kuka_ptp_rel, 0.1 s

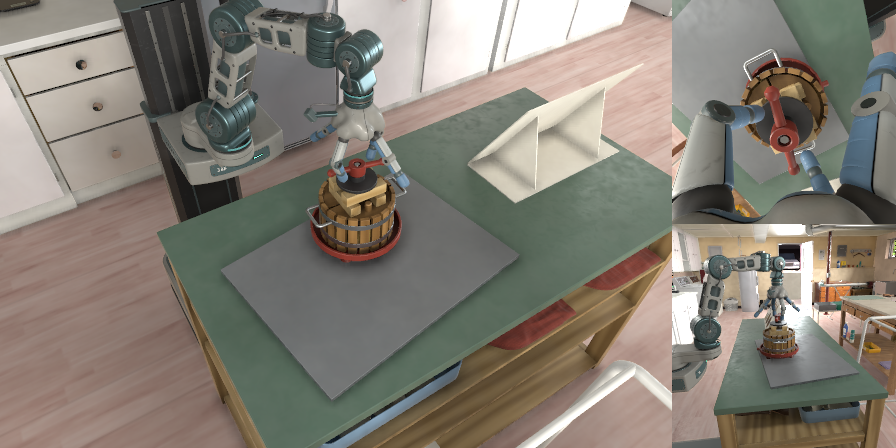R joints -3 -23 11 84 1 85 -83, 563 178 1093, 0 0 -100, -32 95 0, 75, tips 0 -47 158, 124 0 138, 0 47 157, -124 0 138. Torso joints 582. Base. Camera 1322 -326 1832, -60 36 -71, 52 86 -1

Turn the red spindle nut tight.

PTP_REL {A1 -0.48, A2 0.64, A3 -0.37, A4 0.45, A5 0.21, A6 -0.06, A7 4.07}
GRIP(75.4)
